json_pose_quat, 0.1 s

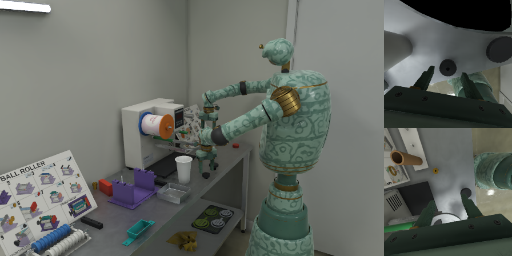R 471 -229 975, 1 1 -100, -97 26 -1, 62. L 436 -10 812, 0 0 -100, -71 -70 0, 64. Base. Camera 120 1532 1520, 24 -93 -28, -97 -25 -1
{"right": {"position": [0.471, -0.229, 0.975], "rotation": [0.009, -0.609, 0.793, 0.000], "gripper": 0.062}, "left": {"position": [0.436, -0.010, 0.812], "rotation": [0.001, 0.923, -0.385, 0.000], "gripper": 0.064}, "base": [0.000, 0.000, 0.000]}

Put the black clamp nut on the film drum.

{"left": {"position": [0.437, -0.011, 0.808], "rotation": [0.001, 0.923, -0.385, 0.001], "gripper": 0.062}}
